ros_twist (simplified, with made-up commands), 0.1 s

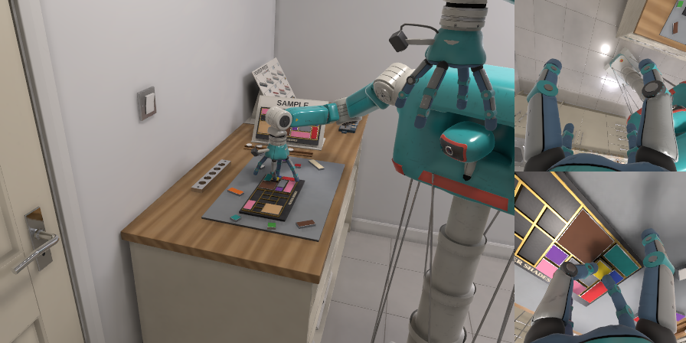R 164 -597 44, 0 0 -100, -88 -48 0, 13, tips 0 -13 122, 76 0 122, 0 13 122, -76 0 122. L 480 58 501, 0 0 -100, 0 -100 0, 126, tips 0 73 123, 73 0 123, 0 -73 123, -73 0 123. Base. Camera 1136 318 695, -62 -65 -43, -73 69 2

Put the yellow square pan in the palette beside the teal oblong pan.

right_twist: {linear: {x: -0.002, y: -0.004, z: -0.018}, angular: {x: 0.00, y: 0.00, z: 0.00}}
right_gripper: {position: 0.000}
right_thumb: {thumb_x: 0.000, thumb_y: 0.000, thumb_z: 0.000}
right_index: {index_x: 0.000, index_y: 0.000, index_z: 0.000}
right_middle: {middle_x: 0.000, middle_y: 0.000, middle_z: 0.000}
right_ring: {ring_x: 0.000, ring_y: 0.000, ring_z: 0.000}
left_twist: {linear: {x: 0.000, y: 0.000, z: 0.000}, angular: {x: 0.00, y: 0.00, z: 0.00}}
left_gripper: {position: 0.126}
left_thumb: {thumb_x: 0.000, thumb_y: 0.000, thumb_z: 0.000}
left_index: {index_x: 0.000, index_y: 0.000, index_z: 0.000}
left_middle: {middle_x: 0.000, middle_y: 0.000, middle_z: 0.000}
left_ring: {ring_x: 0.000, ring_y: 0.000, ring_z: 0.000}
cmd_vel: {linear: {x: 0.000, y: 0.000}, angular: {z: 0.00}}
